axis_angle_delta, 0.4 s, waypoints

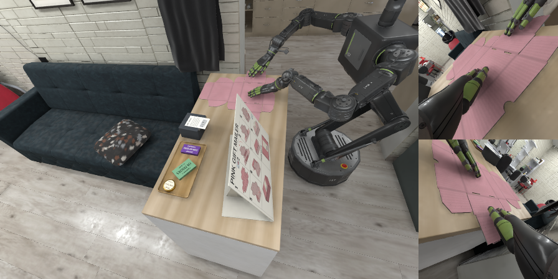R 519 -227 -22, 7 4 -100, 86 50 8, 32, tips 55 104 75, 27 144 96, 4 157 98, -18 146 96, -39 121 88. L 544 52 -19, 5 -3 -100, -86 50 -6, 31, tips 56 -104 74, 27 -144 96, 5 -156 98, -18 -145 97, -40 -123 85. Base. Camera 768 1011 761, 12 -65 -75, -99 -2 -13

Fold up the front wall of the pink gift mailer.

right position: -0.4 -0.1 -0.5; rotation: -0.42 0.91 0.04 2.0; gripper: 1.6; thumb: 0.0 0.0 0.0; index: 0.0 -0.2 0.2; middle: 0.1 -0.8 0.8; ring: 0.0 -0.2 0.2; little: 0.0 0.2 -0.3
left position: -1.5 0.1 -0.5; rotation: 0.40 0.91 0.11 1.6; gripper: 2.8; thumb: 0.1 0.1 0.0; index: 0.0 0.1 0.0; middle: -0.1 0.6 0.7; ring: 0.0 0.0 -0.1; little: 0.0 0.0 0.0
base: 0.0 0.0 0.0
